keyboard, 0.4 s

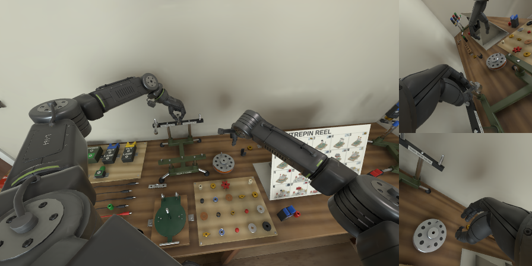R 146 462 446, -1 100 3, 14 -3 99, 30, tips 13 18 104, 20 61 105, 5 61 105, -8 34 55, -18 32 50. L -100 430 555, 4 100 -3, -97 4 -22, 5, tips 12 -31 104, 19 -48 105, 4 -49 104, -9 -36 47, -18 -35 43. Base. Head 30 43. Camera 1475, 0 69 73, 100 0 0

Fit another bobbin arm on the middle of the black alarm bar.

L> f10 x5
